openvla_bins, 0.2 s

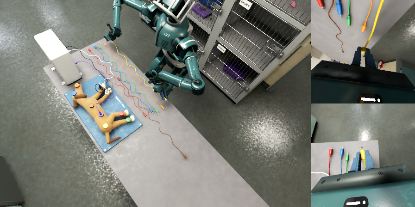R -431 -588 1590, -58 -12 81, 64 -68 36, 13. L 65 -43 1329, 28 82 49, 70 -53 48, 13. Base. Camera 1266, 7 -46 -89

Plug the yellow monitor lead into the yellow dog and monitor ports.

122 130 96 134 114 102 1 114 119 94 133 89 121 0 128 128 128
